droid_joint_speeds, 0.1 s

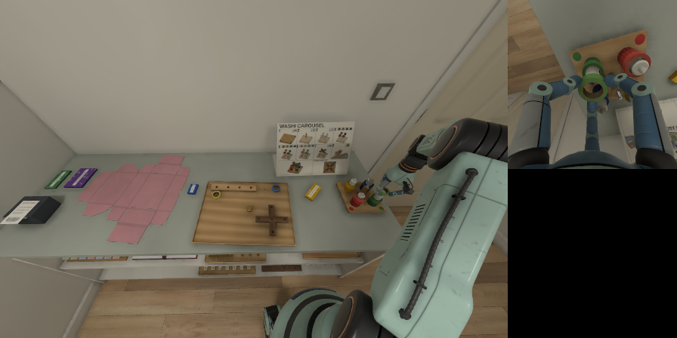R joints 47 49 76 4 53 -88, 411 -448 133, 0 0 -100, 78 63 0, 39, tips 0 -26 146, 24 14 146, -25 14 146. Torso joints 315. Base. Head -8 48. Camera 47 200 766, 67 -9 -74, -13 -99 0

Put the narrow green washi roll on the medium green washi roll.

[-0.01, 0.15, 0.02, 0.01, -0.17, -0.01, 0.83, 0.000, 0.000, 0.000, 0.000, 0.000, 0.000, 0.000, 0.000, 0.000, 0.000, 0.000, 0.000, 0.00, 0.00, 0.00]
